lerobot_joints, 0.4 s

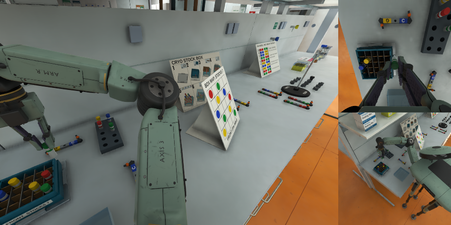R joints 26 116 -71 96 -62 104 65, 632 219 148, 0 0 -100, 22 -98 0, 16. Torso joints 606. Base. Camera 238 -32 452, 76 -29 -57, -36 -93 0
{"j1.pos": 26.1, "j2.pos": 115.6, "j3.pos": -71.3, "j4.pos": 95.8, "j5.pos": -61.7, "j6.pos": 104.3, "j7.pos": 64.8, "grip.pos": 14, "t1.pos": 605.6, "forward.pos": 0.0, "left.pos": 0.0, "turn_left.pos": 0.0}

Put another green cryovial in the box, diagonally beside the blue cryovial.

{"j1.pos": 17.9, "j2.pos": 116.5, "j3.pos": -70.4, "j4.pos": 100.6, "j5.pos": -59.5, "j6.pos": 102.1, "j7.pos": 76.7, "grip.pos": 10, "t1.pos": 606.0, "forward.pos": -0.1, "left.pos": 0.1, "turn_left.pos": 0.0}
